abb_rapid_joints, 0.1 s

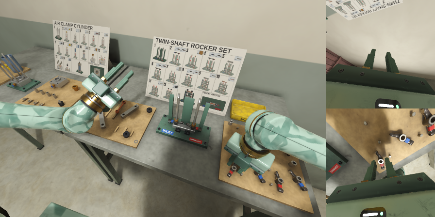R joints 66 41 -75 119 107 -118 -37, 392 -159 47, -1 -1 -100, -49 -87 1, 25. L joints 90 75 -118 127 -61 -66 132, 497 249 278, 83 -42 37, 20 84 51, 30. Torso joints 336. Base. Camera 144 22 522, 66 19 -72, 27 -96 0
T_ROB_R: MoveAbsJ [66.0,40.9,-75.3,118.6,106.8,-118.2,-37.3], vmax, fine, tool0;
T_ROB_R: g_MoveTo 25.3;
T_ROB_L: MoveAbsJ [89.6,75.2,-117.7,126.7,-61.4,-65.7,131.5], vmax, fine, tool0;
T_ROB_L: g_MoveTo 29.7;
Set_torso [335.6];
Set_base [0.0,0.0,0.0];

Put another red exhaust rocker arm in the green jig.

T_ROB_R: MoveAbsJ [64.5,40.7,-75.4,117.7,104.7,-117.2,-38.1], vmax, fine, tool0;
